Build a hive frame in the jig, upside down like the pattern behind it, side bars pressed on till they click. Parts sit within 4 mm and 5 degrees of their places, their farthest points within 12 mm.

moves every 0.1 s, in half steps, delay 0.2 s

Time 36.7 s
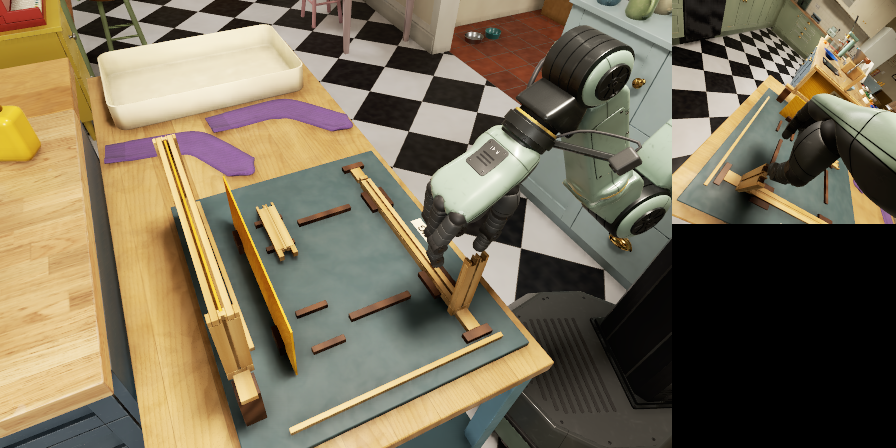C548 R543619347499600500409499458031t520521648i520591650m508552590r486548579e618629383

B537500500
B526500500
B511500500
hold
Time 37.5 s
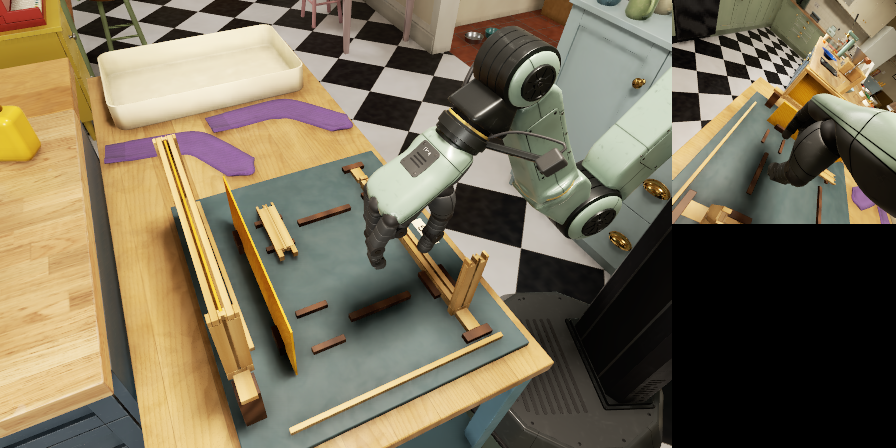C548 R524619346500600500409500458031t520521648i520591650m508552590r486548579e600629382

R477510529498500498500t499500500i500499500
R465514544490500497500t500509499i501491499m500500499r500500499
R450520558483500496500t500501500i500499500m500500501r500500501
R441528569479500492500t500500501i500499500m500500501r500500501
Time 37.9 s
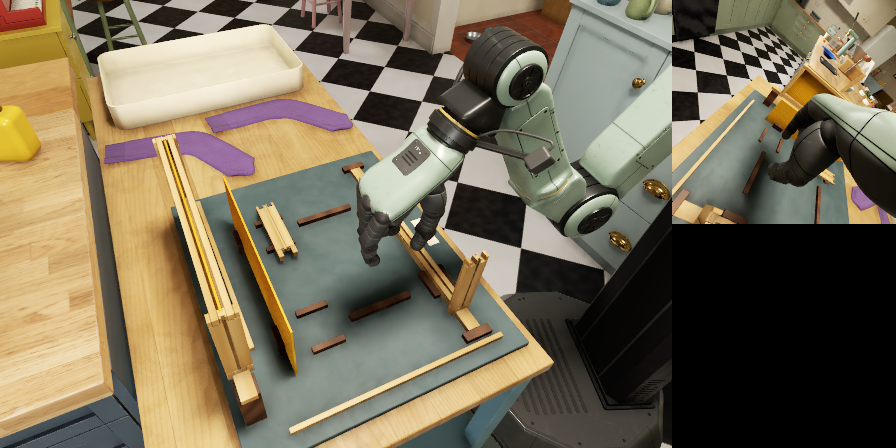C548 R521620349500600499409500458030t520522648i520590650m508552589r486548579e599629384

R438530573477500492500t500512498i501488498m500500498r500500499
R438530575477500492500t500500501i499500500m500501500r500501500
R438530575481500494500t500498500
R436532575483500496500i499507501m500500501r500500501
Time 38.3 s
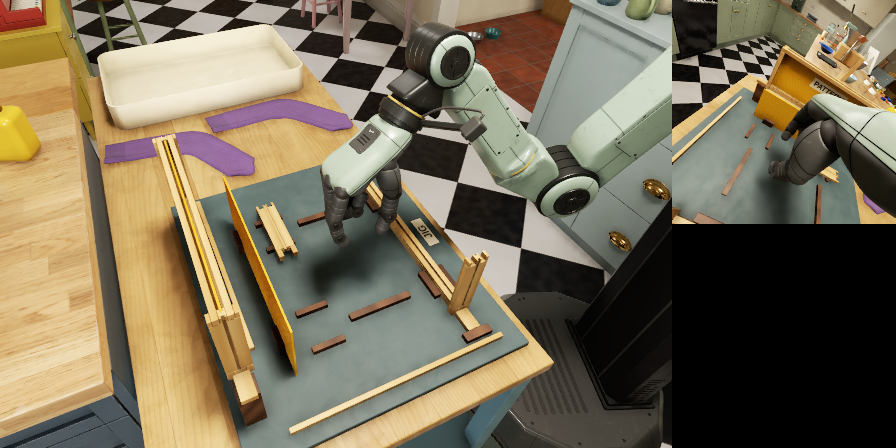C548 R509626363506599485410499457022t520527648i520584649m508552589r486548580e595628395

R436534573485500496500t500498500
R437534571488500497500
R437532571488500497500
R439532569488502497500
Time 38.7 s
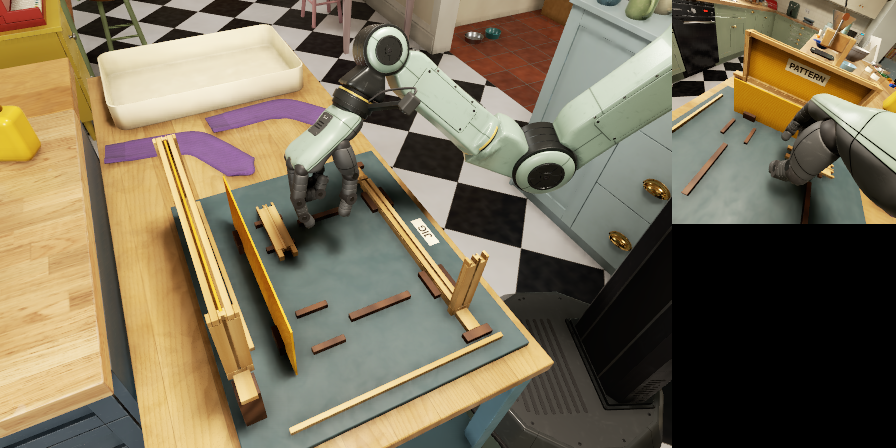C548 R497632377510596473410498457025t519525649i520587650m508553590r486549580e588623405

R441532565490502499500
R444530558492500499500
R449528552494500499500
R455528545494500499500
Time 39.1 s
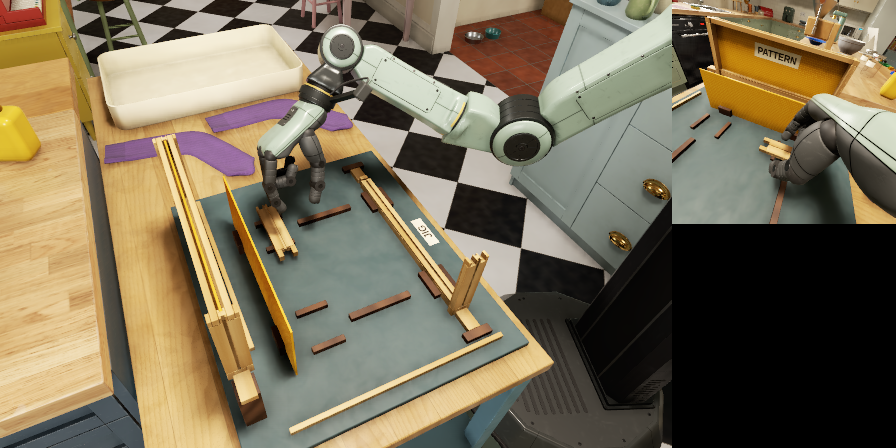C548 R482640394514591462410496457026t519525649i520587650m508552589r486548580e580615415

R462526538496500498500
R471520525496502500500
R480518516498502500500
R489512507
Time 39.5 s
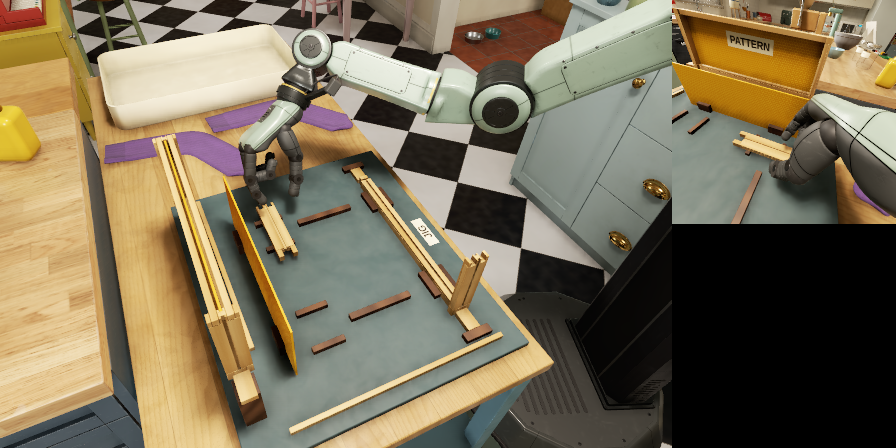C548 R473645403516589457410496457026t519525649i520587650m508552589r486548580e571604422

hold
hold
hold
hold
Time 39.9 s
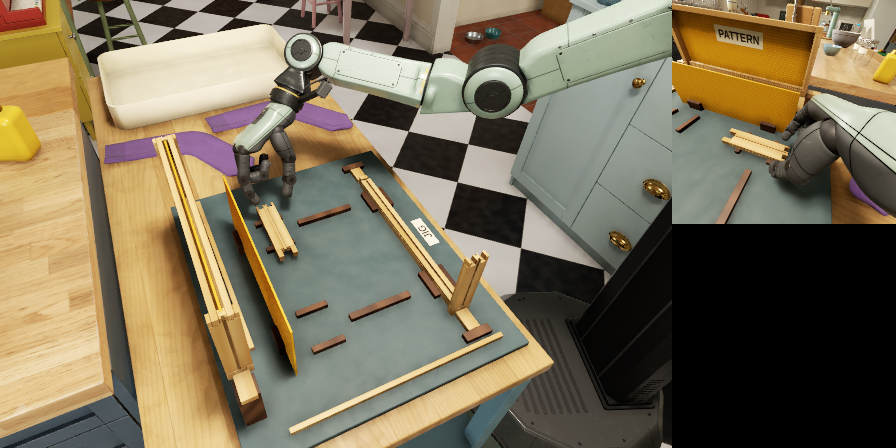C548 R470649407516588455410495458026t519525649i520587650m508552589r486548580e568599424

R494512497
R489524493
R489530493
R491532495
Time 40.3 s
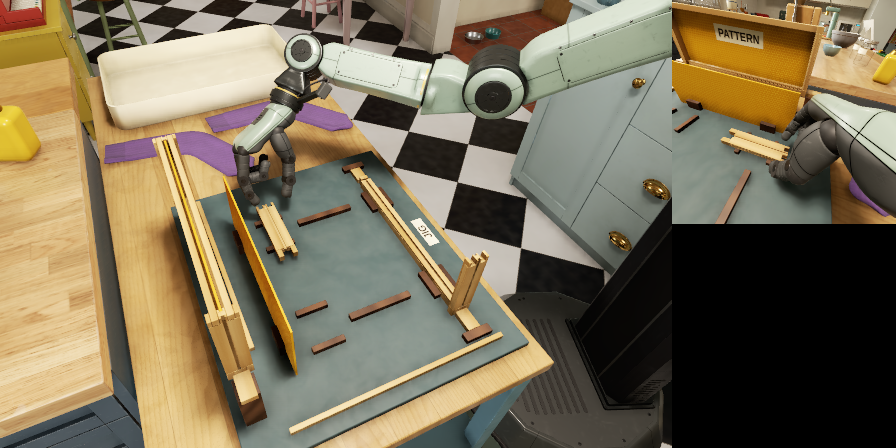C548 R469649406516588456409495458026t519525649i520587650m508552589r486548580e568599424

R496524496
R498516500
R500510500
hold
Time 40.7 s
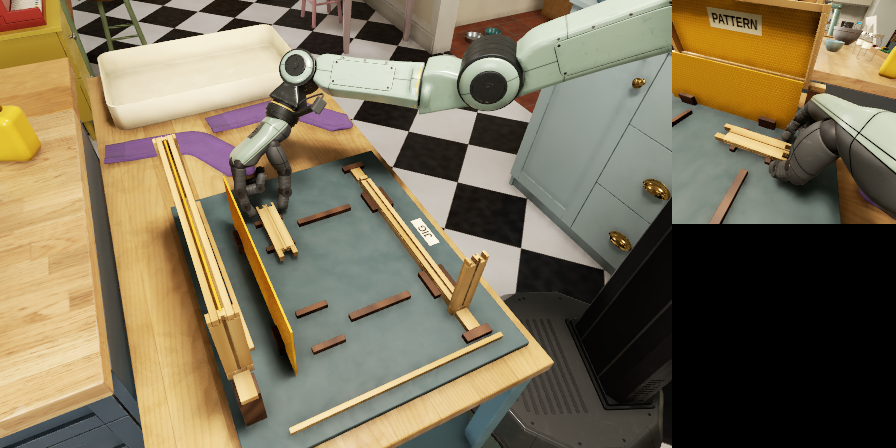C548 R467656405516588456410495458026t519525649i520587650m508552589r486548580e565595424

hold
hold
Rt500504500i500497500
Rt500506500i500495500
hold
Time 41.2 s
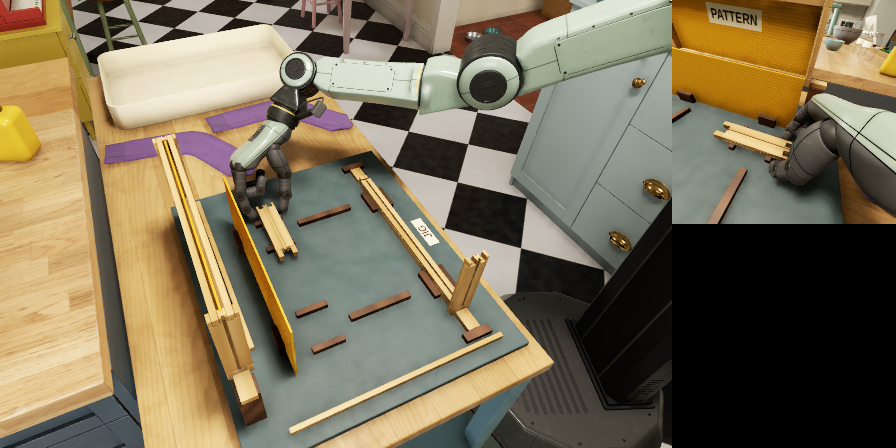C548 R467657405516588456409495458026t519525649i520587650m508552589r486548580e565595424

Rt500505500i500495500
Rt500504500i501495500
Rt500505499i501494499
Rt502520494i503480494m500500497r500500497
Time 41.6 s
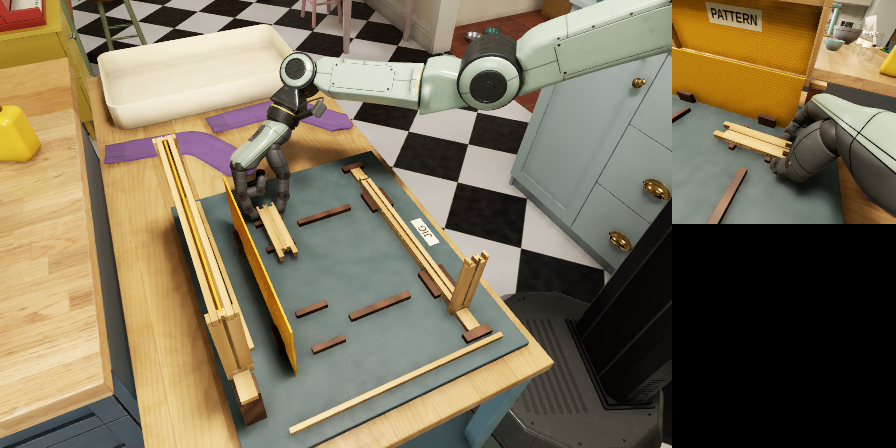C548 R467657405516588456409495458017t520531649i520583650m508552589r486548580e565595424

Rt503534487i505467487m500500496r500500496
R500494500t504538485i506463485m500500496
R500484500t504538485i507462485m500500496r500500497
R504474502m500500496r500500497
